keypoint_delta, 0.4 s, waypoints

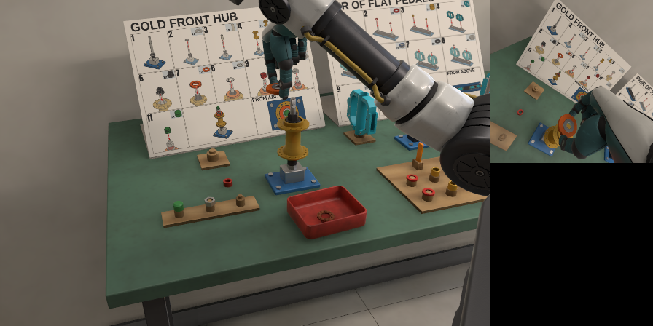R 47 259 712, 0 100 0, -25 0 97, 22, tips 15 21 124, 15 72 125, 7 44 64, -10 43 57, -22 41 52. Base. Camera 458, -2 50 87, 100 4 0

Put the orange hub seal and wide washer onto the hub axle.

R528517520496499514503499484t501506499i500495499m500500502r500499501l501500501
